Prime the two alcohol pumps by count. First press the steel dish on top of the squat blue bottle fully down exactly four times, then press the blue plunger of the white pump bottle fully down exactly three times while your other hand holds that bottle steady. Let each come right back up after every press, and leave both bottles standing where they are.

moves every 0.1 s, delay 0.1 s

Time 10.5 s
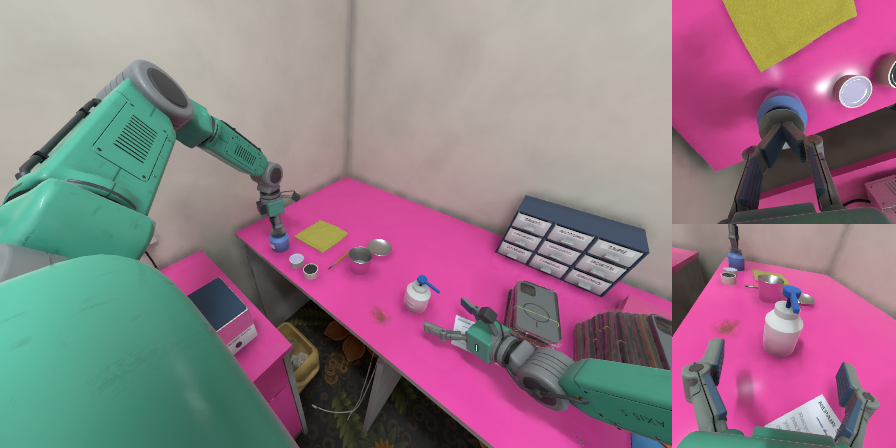C536 R569636334453534581586500550116e609551238 L449632413500600500558500418000e423520355 E543536

L499509498
L499509498
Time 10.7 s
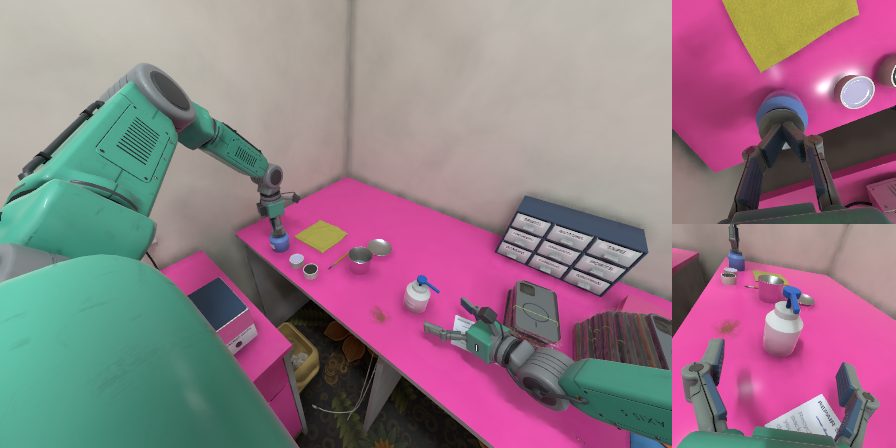C536 R569636335453534581586500550116e609551239 L449634414500600500558500418000e423521356 E543536

L499508498
L499508498
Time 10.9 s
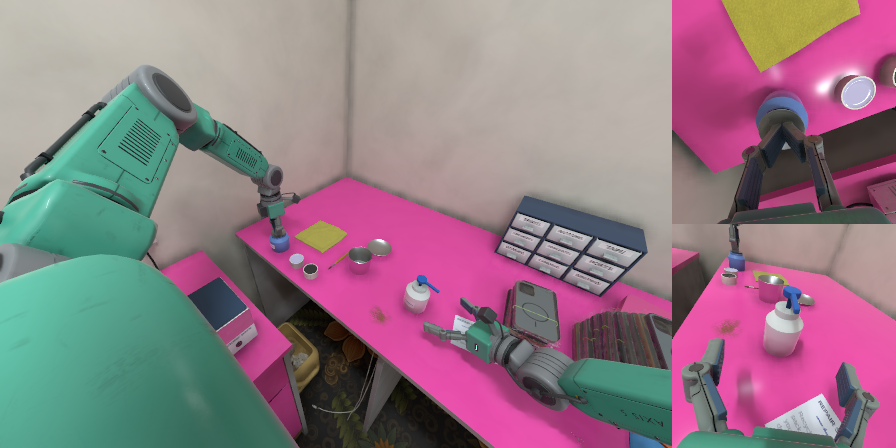C536 R569636335453534581586500550116e609552240 L449634414500600500558500418000e423522356 E543536

hold
hold
L499501498
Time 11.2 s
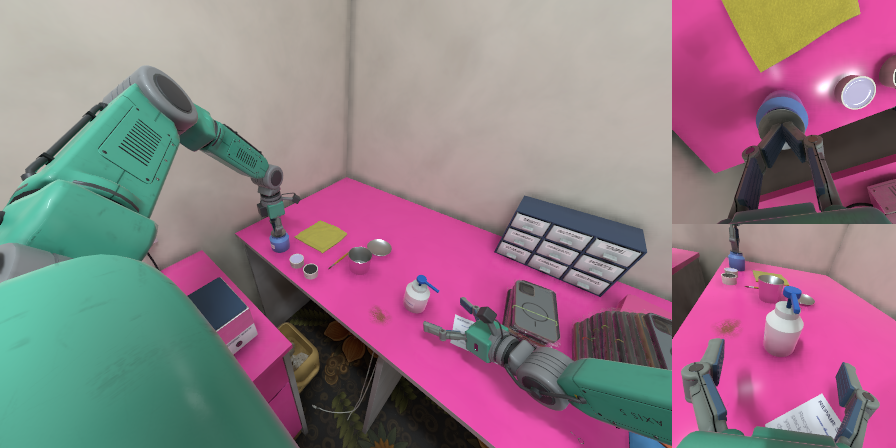C536 R569636335453534581586500550116e609552240 L449634414500600500558500418000e423522357 E543536

L499494498
L500489498e496498499
